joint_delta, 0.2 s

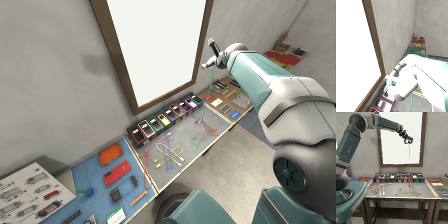R joints -49 24 72 29 59, 501 569 521, -8 70 -71, 99 10 -1, 5, tips 19 32 107, 18 58 109, 7 46 62. Torso joints 698. Base. Head 52 50. Camera -12 234 825, 40 51 -77, 79 -62 0

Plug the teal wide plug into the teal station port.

R500500500500500495t500508496i502489494m500500500 B500500500
